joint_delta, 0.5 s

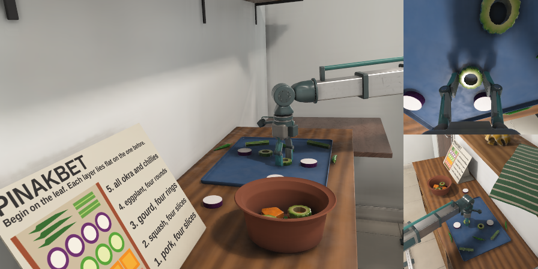R joints 65 87 124 124 0 -87 41, 349 -639 19, 0 0 -100, -96 27 0, 50. Torso joints 657. Base. Camera 1489 -303 447, -84 -48 -26, -48 87 -8

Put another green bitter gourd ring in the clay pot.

R489535501501500465521497 B500500500
